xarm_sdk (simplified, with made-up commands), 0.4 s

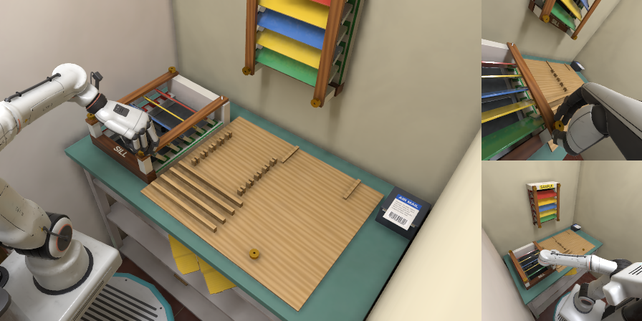R 435 -53 149, 2 -7 -100, 30 -95 7, 19, tips 22 45 175, 34 84 178, 9 86 178, -14 57 91, -30 56 82. Base. Camera -260 -710 1034, 64 28 -72, 42 -91 2
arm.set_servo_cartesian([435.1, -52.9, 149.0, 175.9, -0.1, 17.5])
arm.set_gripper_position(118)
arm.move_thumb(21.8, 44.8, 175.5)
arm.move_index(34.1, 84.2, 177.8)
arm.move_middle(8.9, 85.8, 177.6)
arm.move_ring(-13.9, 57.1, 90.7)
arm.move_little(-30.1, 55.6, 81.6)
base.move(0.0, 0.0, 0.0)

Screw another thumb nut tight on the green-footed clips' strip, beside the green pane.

arm.set_servo_cartesian([435.3, -52.7, 149.8, 175.8, -0.2, 7.3])
arm.set_gripper_position(24)
arm.move_thumb(23.7, 68.6, 168.0)
arm.move_index(31.2, 70.5, 173.2)
arm.move_middle(8.3, 71.4, 171.8)
arm.move_ring(-13.9, 58.2, 84.3)
arm.move_little(-29.4, 57.2, 76.3)
base.move(-0.1, 0.0, 0.0)
